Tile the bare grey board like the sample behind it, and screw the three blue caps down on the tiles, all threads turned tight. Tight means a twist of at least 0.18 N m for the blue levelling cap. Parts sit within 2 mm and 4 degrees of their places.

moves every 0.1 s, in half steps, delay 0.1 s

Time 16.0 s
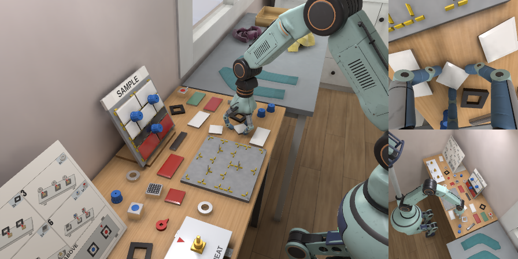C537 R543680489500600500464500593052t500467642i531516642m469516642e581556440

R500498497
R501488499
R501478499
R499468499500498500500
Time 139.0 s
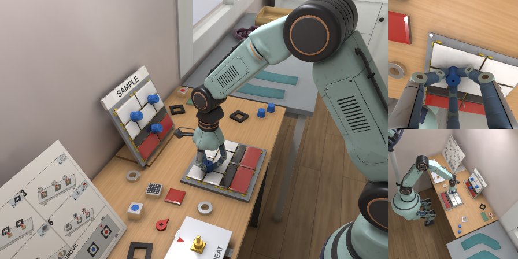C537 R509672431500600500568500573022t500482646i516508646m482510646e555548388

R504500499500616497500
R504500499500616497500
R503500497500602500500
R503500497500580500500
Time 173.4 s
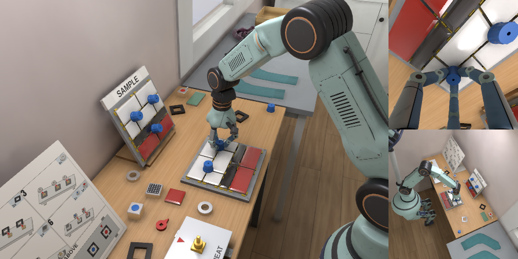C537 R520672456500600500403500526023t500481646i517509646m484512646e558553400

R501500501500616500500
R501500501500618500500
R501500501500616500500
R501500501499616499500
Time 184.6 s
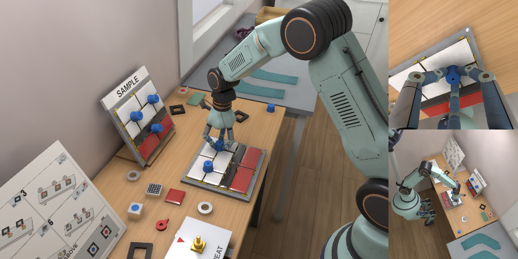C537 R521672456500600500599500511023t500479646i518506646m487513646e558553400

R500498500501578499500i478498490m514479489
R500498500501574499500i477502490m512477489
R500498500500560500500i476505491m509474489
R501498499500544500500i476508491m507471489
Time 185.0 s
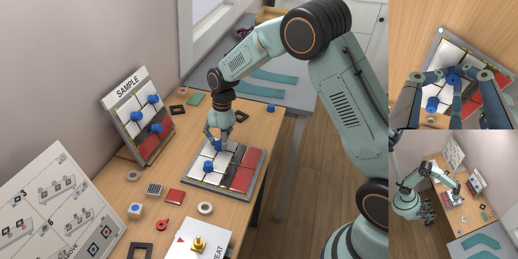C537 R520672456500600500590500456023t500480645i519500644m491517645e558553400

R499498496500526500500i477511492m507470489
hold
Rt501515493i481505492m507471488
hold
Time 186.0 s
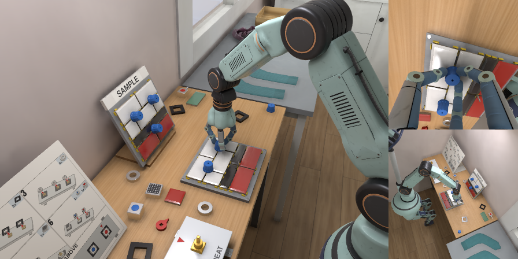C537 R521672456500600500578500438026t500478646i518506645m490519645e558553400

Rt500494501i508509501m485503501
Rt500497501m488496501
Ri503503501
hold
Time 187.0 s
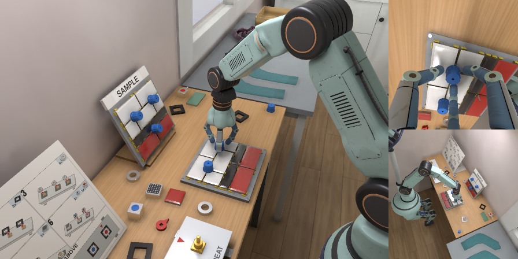C537 R521671456500600500578500438043t500471647i525515646m475515646e558552400

R501464501500498500500t500503500i498498500m502498500
R504470504500492500500t500504499i495497499m504497499
R509482511499484499500t500502500i498499500m502498500
R520492525500466500500t500505498i494497498m505497498
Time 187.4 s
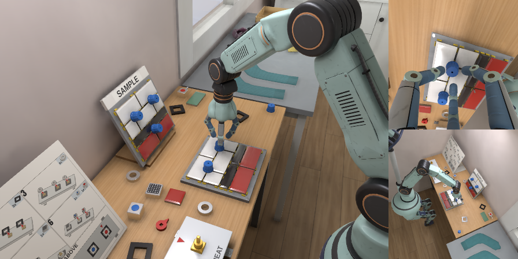C537 R521664457500600500581500441037t500474646i523513646m477514646e560550398

R532498536500448500500t500499501i501500501m499500501
R540500547500432500500
R545500554500420500500t500498501
R551500557500416500500
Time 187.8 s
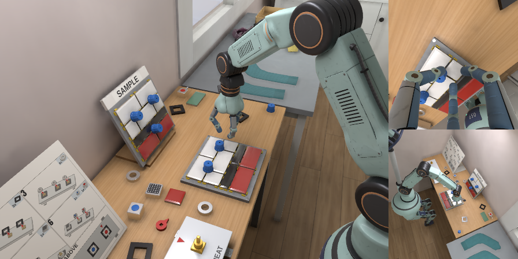C537 R529664465500600500598500481036t500474647i522513646m478513646e562551401

R551500557501416501500
R551502557501414501500
R548500557501414501500
R548500557500414500500
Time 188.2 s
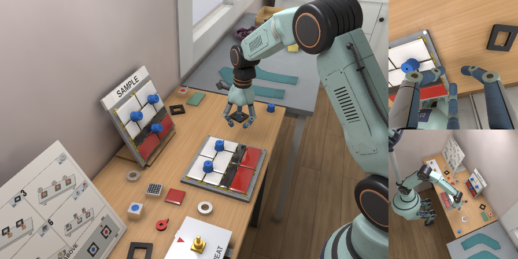C537 R540664478500600500590500543037t500474647i523513647m477513646e566554408

R551500557500414500500
R551500557500414500500
R549500556501414501500
R548500557501414501500
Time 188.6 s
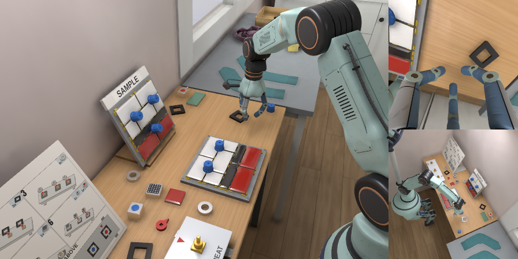C537 R551664490500600499546501589037t500474647i523513647m477513647e570558416

R549500558503414500500
R548500557503416500500
R551500557500414500500
R549500556500416500500
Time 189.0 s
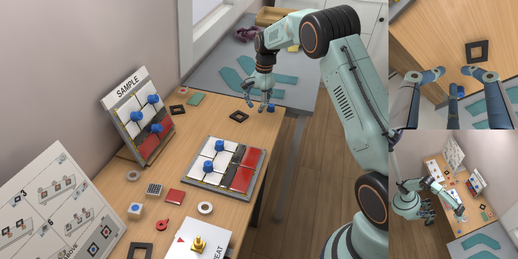C537 R562664503500600500483500599037t500474647i523513647m477513647e575564423

R549502558501414501500
R548500557503416500500
R548502554503418500500
R539504546500430500500
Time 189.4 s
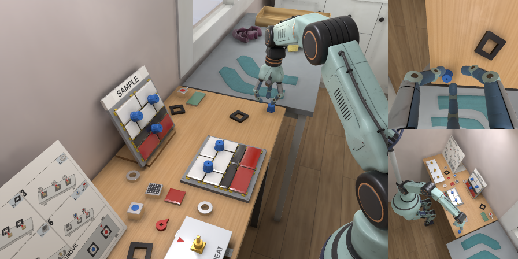C537 R573664515500600500428500569037t500474647i523513647m477513647e581572432

R530510535500446500500
R519522521501468499500
R509530511501484499500
R503526506
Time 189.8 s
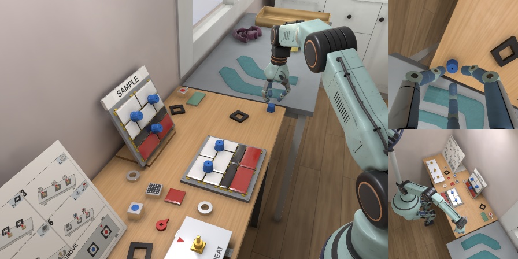C537 R579667522500600500409500541037t500474647i523513647m477513647e585580438

R501518501
hold
R499504499
hold
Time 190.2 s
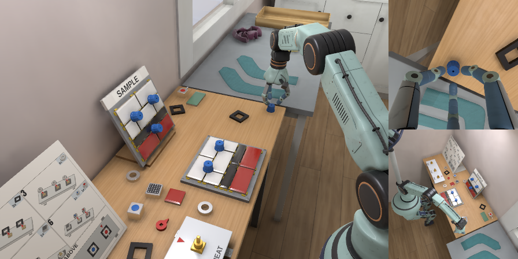C537 R579670522500600500408500539037t500474647i523513647m477513647e585582439

hold
hold
R501510499
R501522496
R500528497
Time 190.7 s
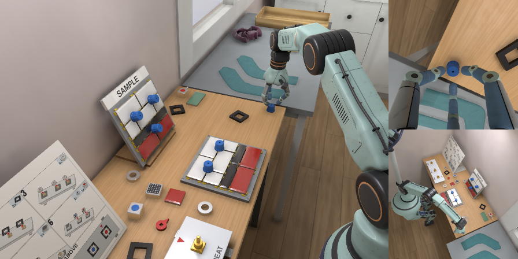C537 R579672522500600500408500539037t500474647i523513647m477513647e585583439

R500526500
R500520500
R500510500
hold
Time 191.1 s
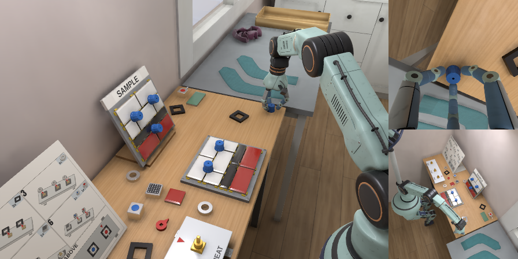C537 R579677522500600500408500539037t500474647i523513647m477513647e584584440

hold
Rt500505500i495498500m504498500
hold
Rt500505500i495497500m504498500
Rt500504500i496498500m504498500
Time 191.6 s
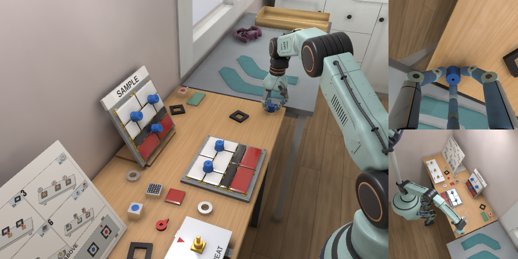C537 R579677522500600500408500539031t500477647i520512647m479512647e584584440

Rt500503499i496497498m504498498
Rt500508496i489494494m510494495
Rt500513493i483490490m516491491
Rm516491492
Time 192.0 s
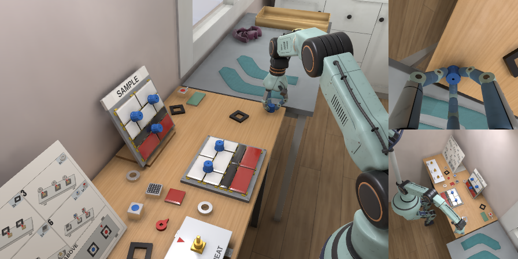C537 R579677522500600500408500539025t500480646i517510646m482511646e584584440

hold
Ri484490491m516491492
Rt500512495
hold
hold
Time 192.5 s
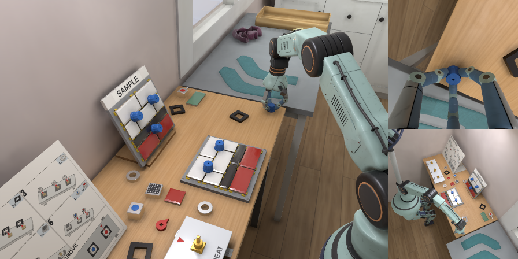C537 R579677522500600500408500539023t500481646i517510646m482510646e584584440

R500498500
R500492500
R500484500
R500476500
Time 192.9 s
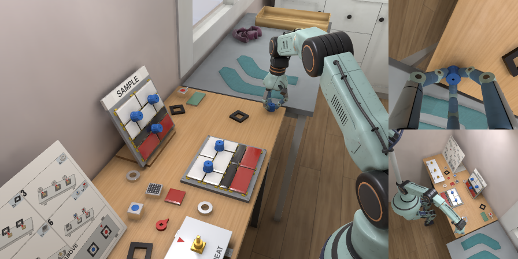C537 R579676522500600500408500539023t500481646i517510646m482510646e584584439

R497468497500496500500
R494462492500492500500
R488462475500482500500
R479462455500468500500
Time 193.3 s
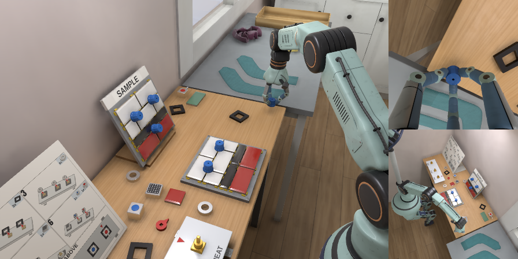C537 R578669520500600500406500535023t500481646i517510646m482510646e584580438

R466468434499450501500
R459478419499438501500
R456488410500432500500
R453494408500428500500
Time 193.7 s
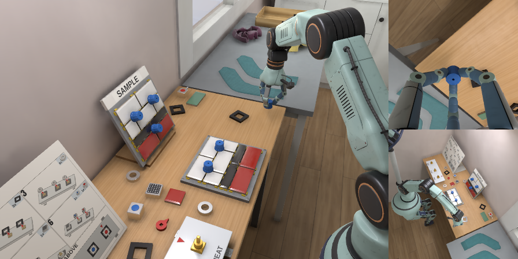C537 R570663505500600500400500496023t500481646i517510646m482510646e580566427

R454496406500426500500
R454498406500428500500
R453500405497428500500
R453500408497428500500
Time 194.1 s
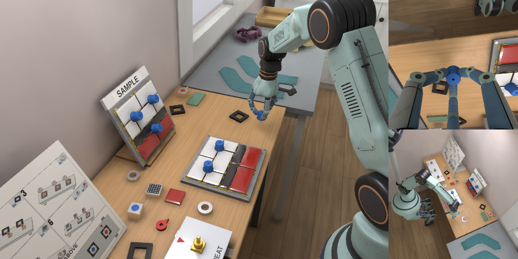C537 R560662484500600501417501444023t500481646i517510646m482510646e575553413

R453500408499428501500
R453500408500428500500
R454500406500428500500
R454500406497428500500
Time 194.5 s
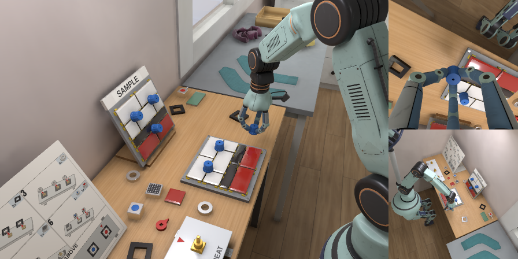C537 R549662464500600501459501409023t500481646i517510646m482510646e571546400

R454500406497428500500
R454500412499430501500
R462500422499438501500
R468502436499450501500
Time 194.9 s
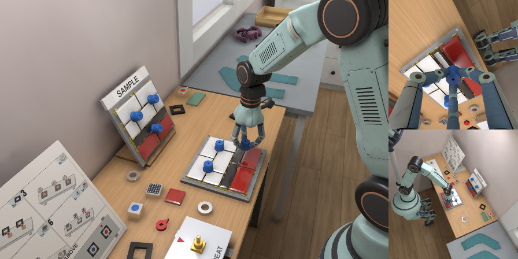C537 R539662444500600500512500401023t500481646i517510646m482510646e570541388

R478510457499466501500
R488518475500480500500
R496518490
R497514497
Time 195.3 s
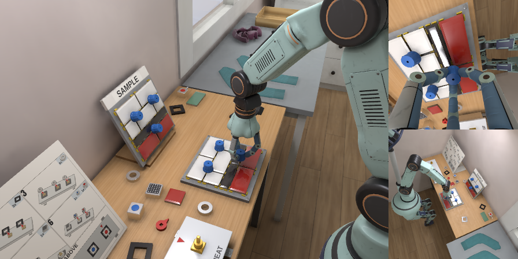C537 R535665435500600500534500406023t500481646i517510646m482510646e569539384

R500508500499500501500
hold
hold
hold
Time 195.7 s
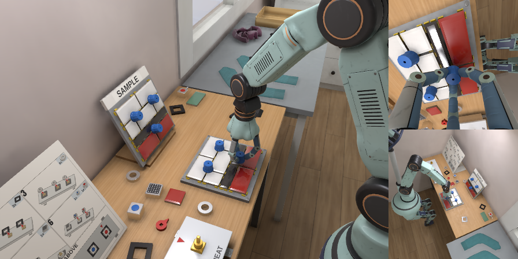C537 R535666435500600500535500406023t500481646i517510646m483510646e568540385

R500502500
R499504499
R499508499
R500510500
R500512500
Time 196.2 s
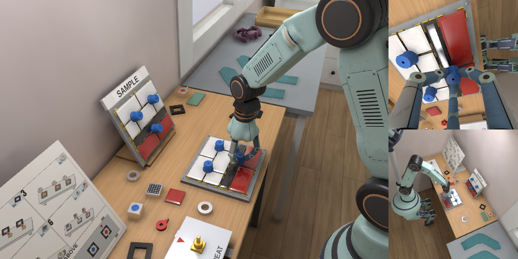C537 R535668435500600500535500406023t500481646i517510646m482510646e568540385

R500512500
R500510500
R500508500
R500506500
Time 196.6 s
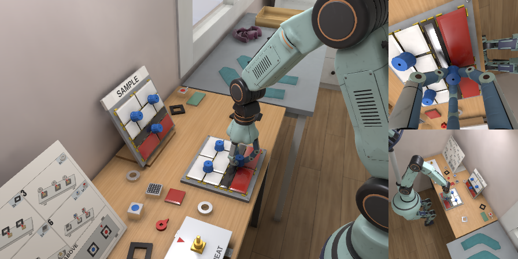C537 R535670435500600500535500406023t500481646i517510646m482510646e567541387

R500504500
hold
hold
R500502500500524500500t500514493i483489490m518491490
R500502500499550499500t500515493m518490490
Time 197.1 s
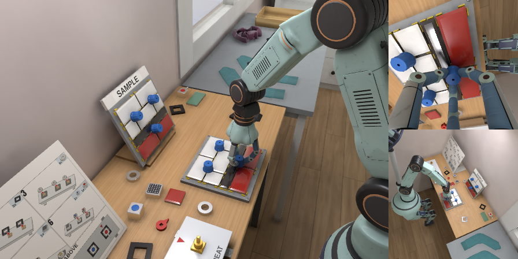C537 R535670435500600500533500405023t500481646i516510646m482510646e567542387

R500500500499578499500i482489490
R501500499501598499500
R501502499501608499500
R500502500500610500500
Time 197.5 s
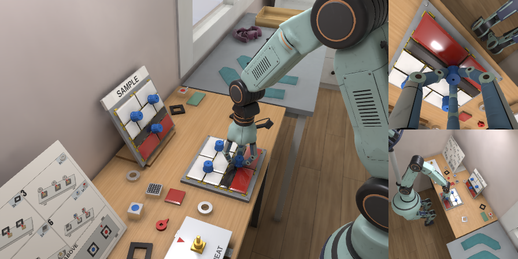C537 R535670435500600501472501404023t500481646i517509646m483510645e567542387

R500500500499612499500
R500500500499610499500
R500502500500610500500
R501502499500612500500
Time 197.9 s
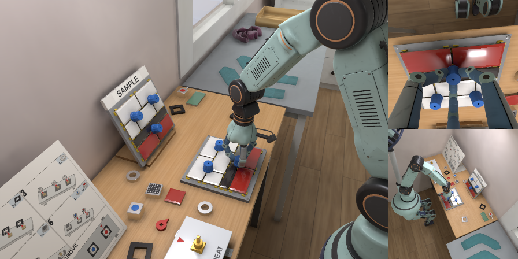C537 R535670435500600500410500457023t500481646i517509646m483510645e566542387

R500500500500610500500
R500502500500610500500
R500502500500610500500
R500500500500612500500
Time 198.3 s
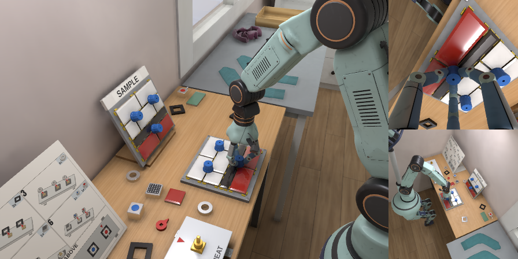C537 R535671435500600500407500537023t500481646i517509646m483510645e567542387

R500502500500610500500
R500502500500608500500
R500500500499610499500
R500502500499610499500
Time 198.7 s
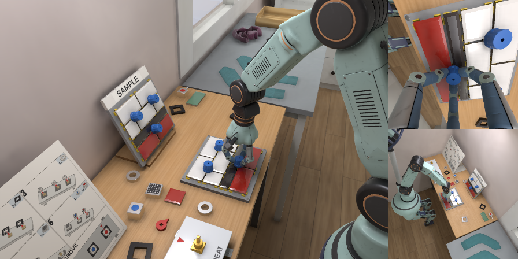C537 R535671435500600500464500593023t500481646i517509646m483510645e567542387

R500502500500610500500
R500500500501610499500
R500502500501610499500
R500502500500610500500
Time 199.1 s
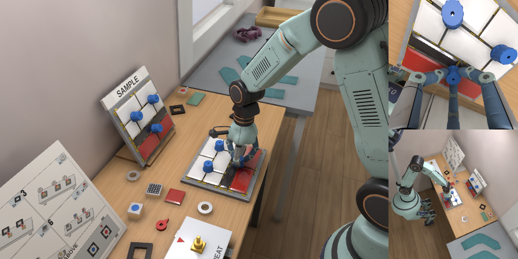C537 R535671435500600500545500589023t500481646i517509646m483510645e566542387

R500500500500610500500
R500502500499610499500
R500502500499610499500i481490489
R501500501500608500500
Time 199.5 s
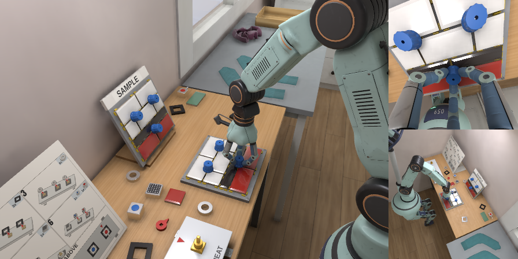C537 R535671435500600500596500527023t500481646i517509646m483510645e566542387

R501502501501610499500
R500502500500606497500
R500500500499588499500
R500500500500562500500
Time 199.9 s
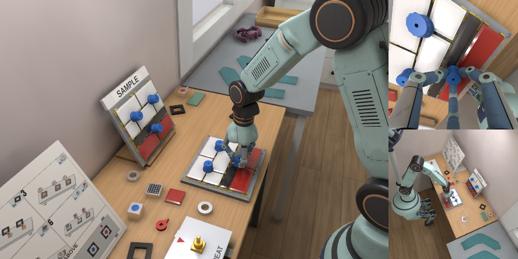C537 R535671435500600500586500450023t500481646i517509646m483510645e566542387

R500502500500532500500
R500502500500512500500
hold
hold
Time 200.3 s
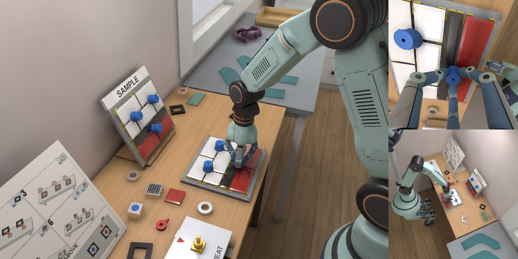C537 R535671435500600500573500432023t500481646i517509646m483510645e566542387

Rt500511495i485492493m513492494
Rt500504498i495497498m505497498
Rt500499500i501500500m499500500
Rt500497500i503502500m497502500
Rt500495500i504502500m496502500
Rt500492500i507504500m493504500
R500500500m495503500
Rt500496501m497502501
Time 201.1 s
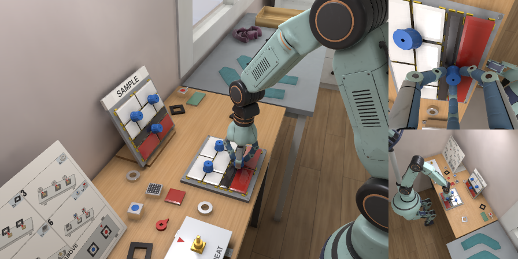C537 R535671435500600500574500432034t500475646i521512646m478513646e566542387

R500498500500496500500
R500500500500476500500
R500500500500452500500
R500500500500424500500
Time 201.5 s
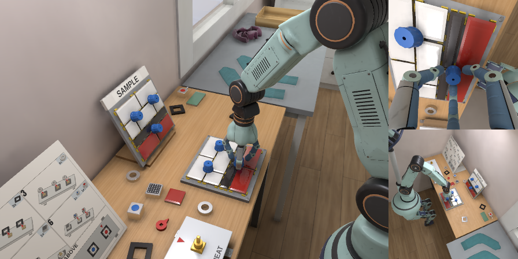C537 R535671435500600500578500438042t500471647i525514646m475515647e566542387

R500500500500404500500
R500500500500394500500
R500500500499392501500
R500500500499392501500
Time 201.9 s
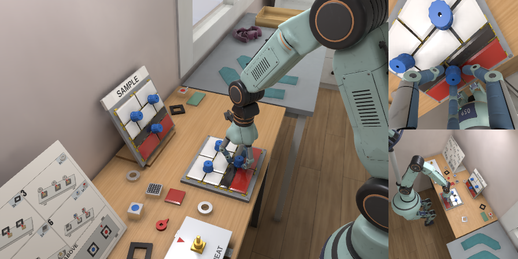C537 R535671435501600500600499501042t500471647i525514646m475515647e566542387

R500500500501394501500
R500500500501392501500
R500500500499390501500
R500500500499392501500
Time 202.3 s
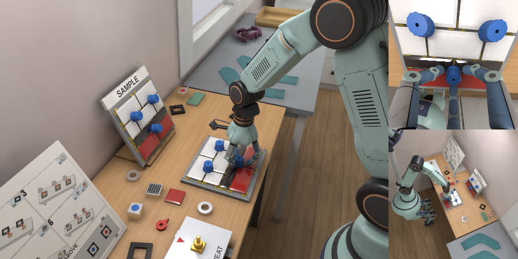C537 R535671435500600500568500573042t500471647i525514646m475515647e566542387

R500500500500392500500
R500500500500390500500
R500500500500392500500
R500500500500392500500
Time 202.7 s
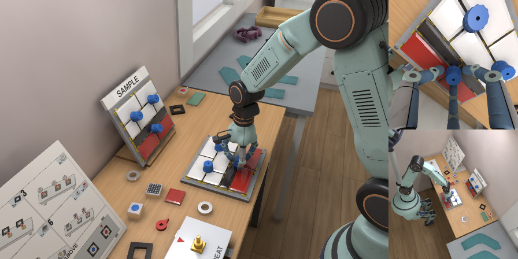C537 R535671435500600500493500600042t500471647i525514646m475515647e566542387

R500500500499392501500
R500500500499392501500
R500500500501392501500
R500500500501392501500
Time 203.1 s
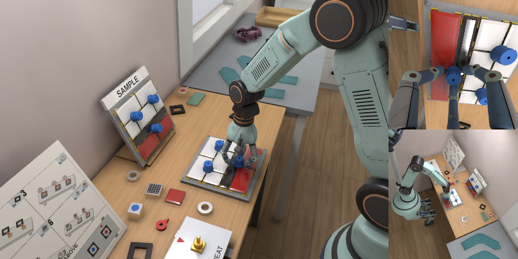C537 R535671435500600500422500563042t500471647i525514646m475515647e566542387

R500500500500390500500
R500500500500392500500
R500500500500392500500
R500500500500392500500
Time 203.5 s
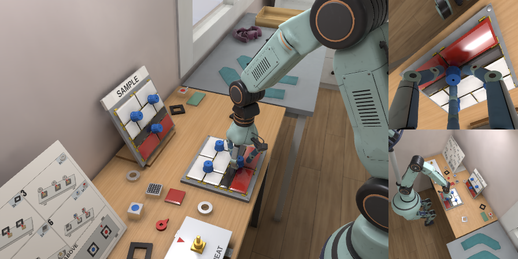C537 R535671435500600500401500486042t500471647i525514646m475515647e566542387

R500500500500390500500
R500500500500392500500
R500500500499392501500
R500500500499392501500
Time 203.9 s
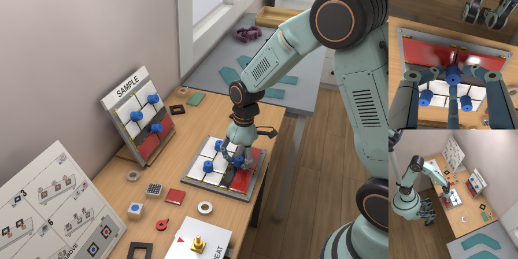C537 R535671435500600500443500418042t500471647i525514646m475515647e566542387

R500500500501394501500t500506500i496498501m505497500
R500500500501414501500
R500500500500440500500t500506500i496498500
R500500500500468500500t500506500i495497500m505497500
